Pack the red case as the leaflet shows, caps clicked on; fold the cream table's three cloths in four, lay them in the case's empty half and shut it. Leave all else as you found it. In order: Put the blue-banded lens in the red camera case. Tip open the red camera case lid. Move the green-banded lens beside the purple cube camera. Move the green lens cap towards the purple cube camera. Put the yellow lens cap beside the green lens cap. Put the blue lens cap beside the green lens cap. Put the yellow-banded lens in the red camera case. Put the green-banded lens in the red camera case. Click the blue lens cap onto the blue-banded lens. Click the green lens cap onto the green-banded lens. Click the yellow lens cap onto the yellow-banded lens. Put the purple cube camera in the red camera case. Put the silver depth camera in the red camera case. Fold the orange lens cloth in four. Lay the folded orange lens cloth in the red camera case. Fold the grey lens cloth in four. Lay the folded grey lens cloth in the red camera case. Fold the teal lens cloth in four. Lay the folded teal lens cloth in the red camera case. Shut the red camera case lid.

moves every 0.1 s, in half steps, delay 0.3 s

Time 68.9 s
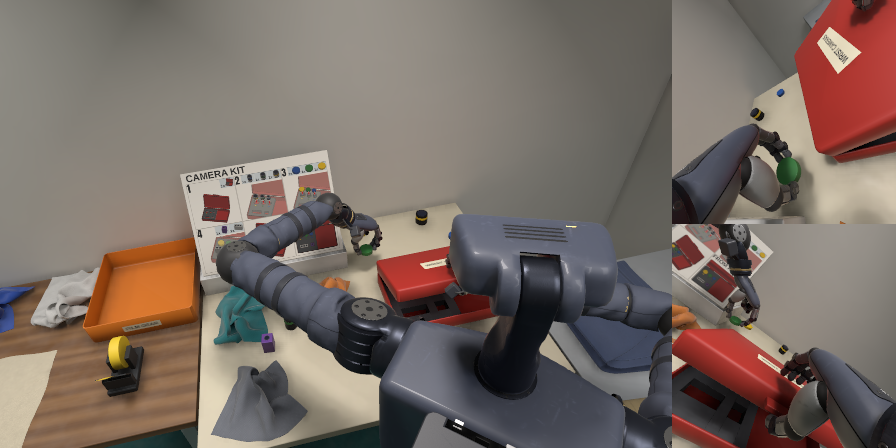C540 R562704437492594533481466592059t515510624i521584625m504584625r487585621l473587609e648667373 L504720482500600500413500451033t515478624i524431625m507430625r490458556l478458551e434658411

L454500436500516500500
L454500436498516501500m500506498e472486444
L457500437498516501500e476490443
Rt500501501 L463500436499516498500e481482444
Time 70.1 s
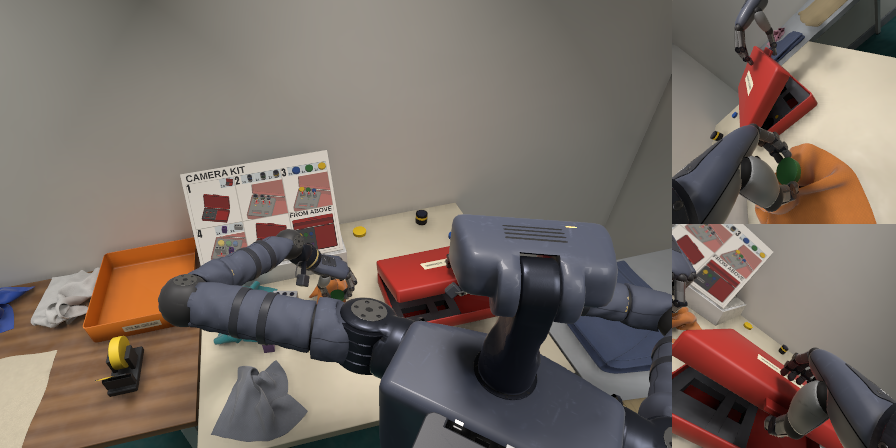C540 R562704437492594533481466592060t515508625i521584625m504584625r487585621l473587609e648667373 L485722438499600500401499485033t515478624i524431625m506430625r490457556l478458551e421646376

L501508425500518500500
L501512427497518499500
L502530440497514499500
L501554463500508500500
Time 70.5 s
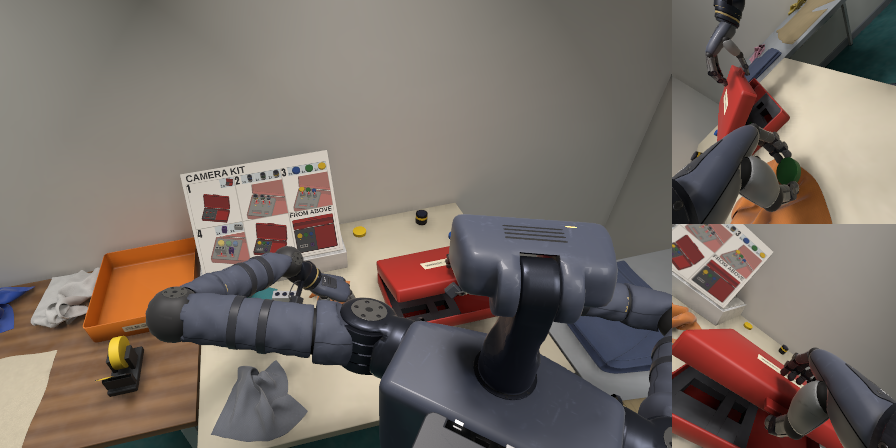C540 R561704437492594533481466592059t515509624i521584625m504584625r487585621l473587609e648667373 L486723423499600500400499497033t515478624i524431625m506430625r490457556l478458551e420643368

Rt500501500 L499558485
L500544496
L500528500
L500518500
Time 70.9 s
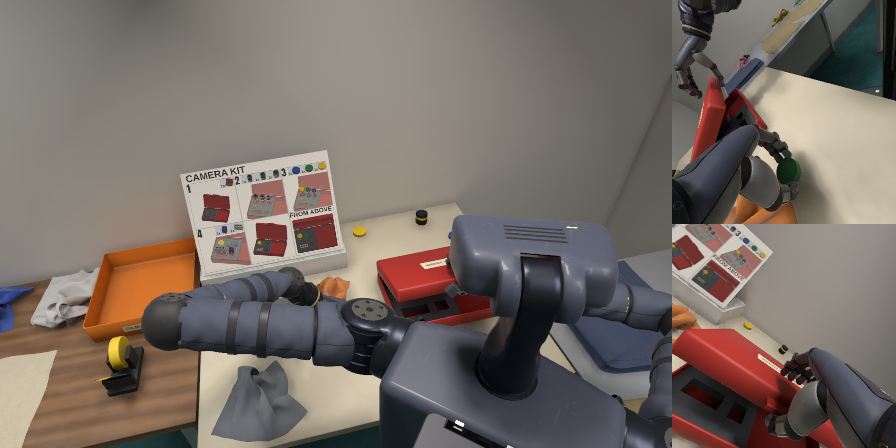C540 R562704437492594533481466592059t515510624i521584625m504584625r487585621l473587609e648667373 L486733412500600500400500506033t515478624i524431625m506430625r490457556l478458551e420643365

L500512500
L500508500
Rt500501501 L500506500
L500502500
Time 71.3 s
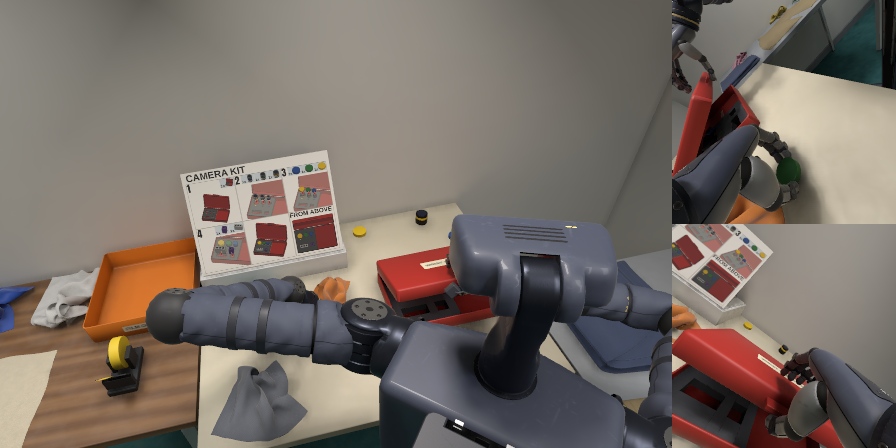C540 R562704437492594533481466592059t515510624i521584625m504584625r487585621l473587609e648667373 L486737412500600500400500506033t515478624i524431625m506430625r490457556l478458551e420644367

hold
hold
Rt501503500
Lt500495499i500502499m500503499
Lt500501500i500499500m500499500
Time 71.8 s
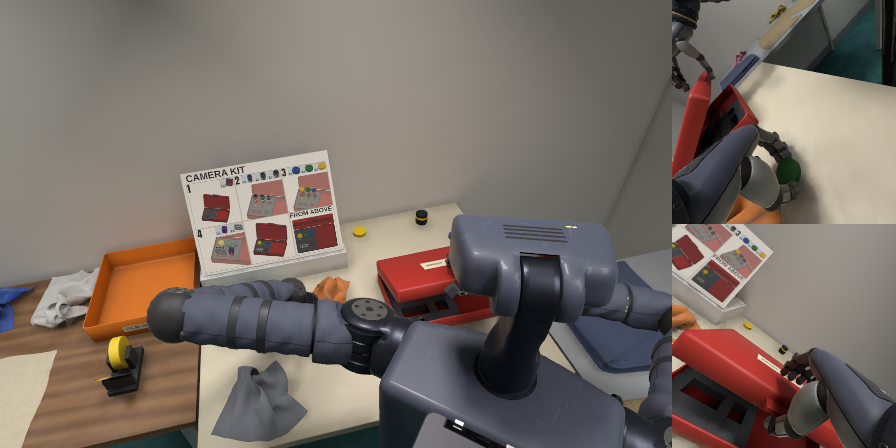C540 R562704437492594533481466592061t515508625i521584625m504584625r487585621l473587609e648667373 L486738412500600500400500505033t515478624i524431625m506430625r490457556l478458551e420644368

Lt500502500i500498500m500498500
Rt500503500 Lt500503500i500497500m500497500
Rt500503499 Lt500503500i500496500m500496500
Lt500508500i500491500m500491500r500502502l500501502
Lt500506500i500491500r500501503l500501503
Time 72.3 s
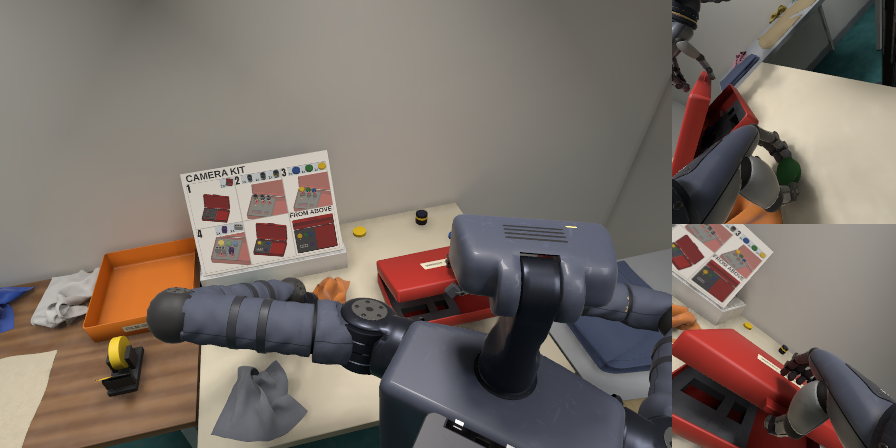C540 R562704437492594533481466592060t515509625i521584625m504584625r487585621l473587609e648667373 L486738412500600500400500505037t515480624i524430625m506428626r490457556l478458551e420644368

Rt500503500 Lr500502507l501502506
Ll500501504
Ll500500502
Rt500502500 Lt501500500r500500502l500500502
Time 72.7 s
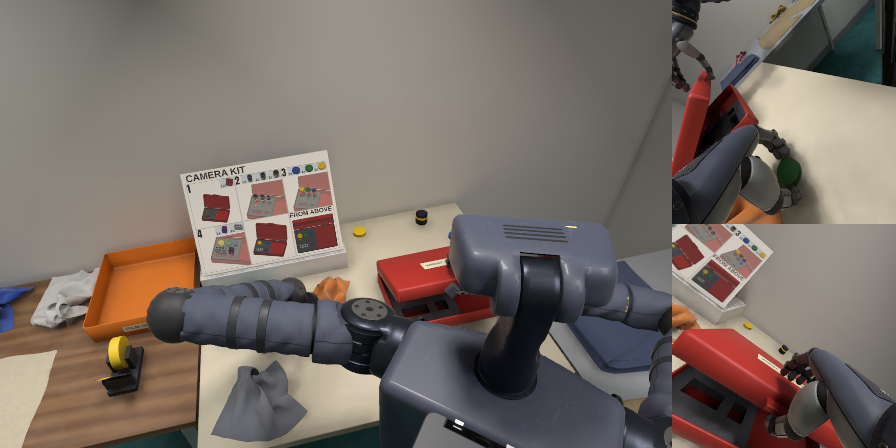C540 R562704437492594533481466592059t515510624i521584625m504584625r487585621l473587609e648667373 L486738412500600500400500505052t514487624i524420625m506420626r490459558l478459553e420644368

Lr500500502
Lr500500502
Lr500500502l501500502
hold
L500486500t500501500i500499500m500499499r500500501
L500464500l500501501e500496475
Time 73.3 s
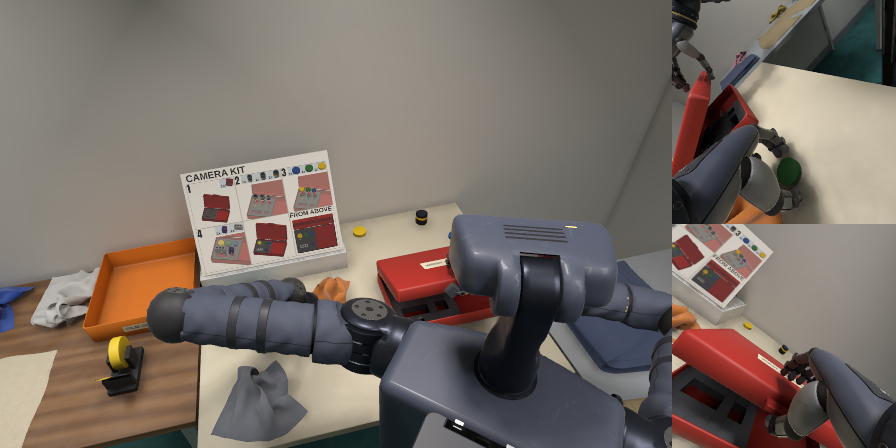C540 R562704437492594533481466592059t515510624i521584625m504584625r487585621l473587609e648667373 L486738412500600500400500505054t515487624i524419625m506419626r490460565l478460558e420644368

Rt500501501 L501444506500496500500t500502500i500498500m500498500e501490468
L501436518500490500500t500501500i500499500m500499500e502490470
L502446533498480501500t500501500
L501464549500472500500
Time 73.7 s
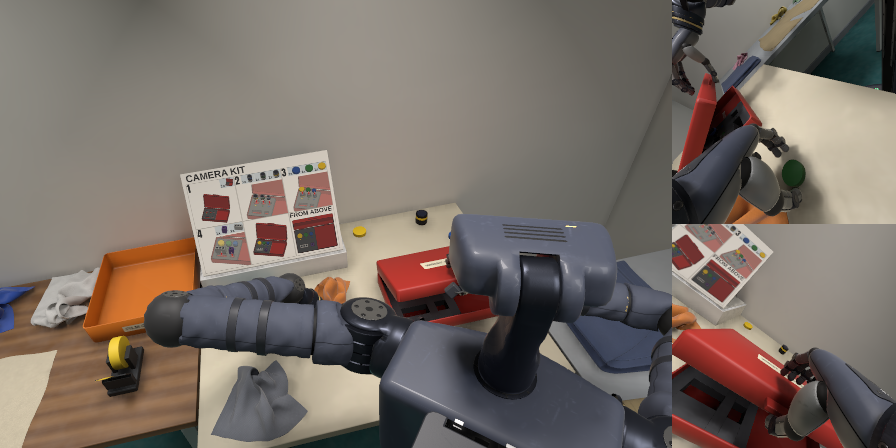C540 R561704437492594533481466592060t515509624i521584625m504584625r487585621l473587609e648667373 L486731413500600500400500504055t515488624i524418625m506418625r490460566l478461560e420643364

Rt500503500 L502476558500468500500t500501500i500499500m500499500
L503480560500466500500
L503480560500466500500
Rt500503499 L503480560500466500500
